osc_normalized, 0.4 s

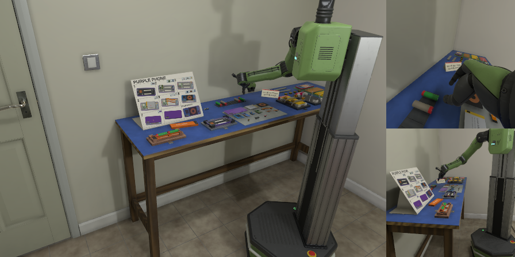R 266 -621 96, 8 -49 -87, -79 -56 24, 18, tips 15 24 124, 15 70 126, 7 43 74, -10 40 66. Base. Camera 506 1311 722, 7 -90 -44, -100 -8 1

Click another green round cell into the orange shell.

[0.079, -0.197, -0.125, 0.039, -0.062, -0.014, 0.62, 0.000, 0.000, 0.000, 0.000, 0.000, 0.000, 0.000, 0.000, 0.000, 0.000, 0.000, 0.000, 0.000, 0.000, 0.000]
